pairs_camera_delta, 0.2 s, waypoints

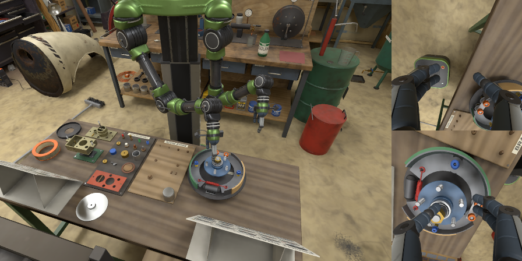R 77 105 1118, -2 74 67, -14 -67 73, 59, tips 0 -39 146, 12 37 147, -12 37 147. L 340 -29 1244, 1 74 68, -4 68 -74, 61, tips 0 40 145, 12 -39 147, -12 -39 147. Base. Camera 998, -1 -73 -68

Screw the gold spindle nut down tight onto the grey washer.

R: position x=-8 y=+7 z=-9 rotation rx=+0.7 ry=+0.9 rz=-1.3 grip=+2 thumb thumb_x=+0 thumb_y=-1 thumb_z=+0 index index_x=+0 index_y=+1 index_z=+0 middle middle_x=+0 middle_y=+0 middle_z=+0 | L: position x=+0 y=+0 z=+0 grip=+1 thumb thumb_x=+0 thumb_y=+0 thumb_z=+0 index index_x=+0 index_y=+0 index_z=+0 middle middle_x=+0 middle_y=-1 middle_z=+0 | base forward=+0 left=+0 turn_left=+0.0
